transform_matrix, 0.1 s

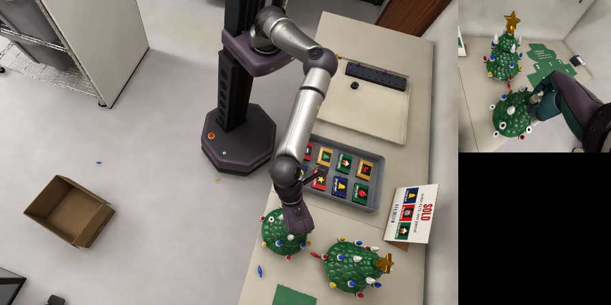R 691 -369 1096, 5 17 -98, 96 -27 1, 14, tips 15 26 124, 15 64 125, 7 45 62, -10 43 56, -22 42 51. Base. Camera 666 -672 1953, -31 28 -91, 58 81 5
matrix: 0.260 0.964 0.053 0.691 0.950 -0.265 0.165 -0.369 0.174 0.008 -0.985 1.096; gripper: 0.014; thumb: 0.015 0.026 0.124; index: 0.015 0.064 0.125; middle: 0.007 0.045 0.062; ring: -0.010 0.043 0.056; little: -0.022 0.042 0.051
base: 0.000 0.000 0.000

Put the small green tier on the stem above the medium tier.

matrix: 0.261 0.964 0.052 0.691 0.950 -0.266 0.165 -0.369 0.173 0.006 -0.985 1.094; gripper: 0.000; thumb: 0.016 0.036 0.122; index: 0.016 0.055 0.123; middle: 0.007 0.045 0.063; ring: -0.011 0.043 0.055; little: -0.021 0.042 0.051
